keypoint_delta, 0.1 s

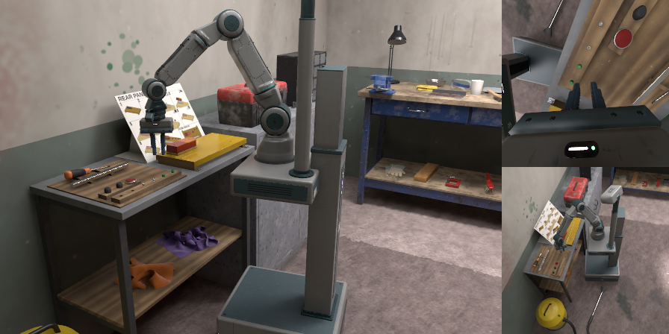R -333 471 1526, 1 100 0, -100 1 -4, 20. Base. Camera 1433, 0 33 94, 100 0 0

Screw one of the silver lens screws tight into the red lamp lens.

R492514460500499505501499497 B500500500
